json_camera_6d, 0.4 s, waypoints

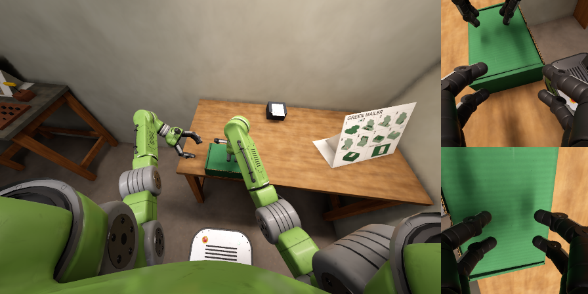R 65 27 754, 2 36 93, 13 -93 35, 50, tips 18 -34 146, 18 31 146, -18 31 146, -18 -32 146. L -127 8 738, 78 50 38, -35 85 -39, 64, tips 18 40 147, 18 -40 147, -18 -41 147, -18 40 147. Base. Camera 764, 0 -56 -83
{"right": {"position": [0.065, 0.027, 0.754], "rotation": [-0.991, -0.114, 0.070, 0.132, -0.927, 0.351], "gripper": 0.050, "thumb": [0.018, -0.034, 0.146], "index": [0.018, 0.031, 0.146], "middle": [-0.018, 0.031, 0.146], "ring": [-0.018, -0.032, 0.146]}, "left": {"position": [-0.127, 0.008, 0.738], "rotation": [0.520, -0.167, -0.838, -0.354, 0.851, -0.389], "gripper": 0.064, "thumb": [0.018, 0.040, 0.147], "index": [0.018, -0.040, 0.147], "middle": [-0.018, -0.041, 0.147], "ring": [-0.018, 0.040, 0.147]}, "base": [0.000, 0.000, 0.000]}

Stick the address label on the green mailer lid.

{"right": {"position": [0.137, -0.024, 0.790], "rotation": [-0.992, -0.104, 0.066, 0.108, -0.993, 0.052], "gripper": 0.051, "thumb": [0.018, -0.033, 0.147], "index": [0.018, 0.032, 0.147], "middle": [-0.018, 0.033, 0.147], "ring": [-0.018, -0.033, 0.147]}, "left": {"position": [-0.135, 0.007, 0.744], "rotation": [0.532, 0.123, -0.838, -0.583, 0.771, -0.257], "gripper": 0.065, "thumb": [0.018, 0.040, 0.147], "index": [0.018, -0.040, 0.147], "middle": [-0.018, -0.040, 0.147], "ring": [-0.018, 0.040, 0.147]}, "base": [0.000, 0.000, 0.000]}
